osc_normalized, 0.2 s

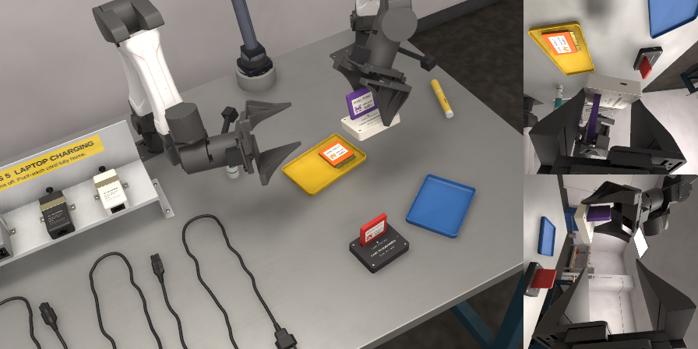R 384 -125 203, 43 89 14, -39 5 92, 75. L 420 46 165, 19 -54 -82, 96 -8 28, 70. Camera 1063 -492 918, -62 27 -73, 50 86 -11

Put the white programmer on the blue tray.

[0.007, -0.014, 0.002, 0.000, -0.004, -0.011, -0.99, 0.187, 0.080, -0.115, -0.036, 0.081, 0.199, -0.59]
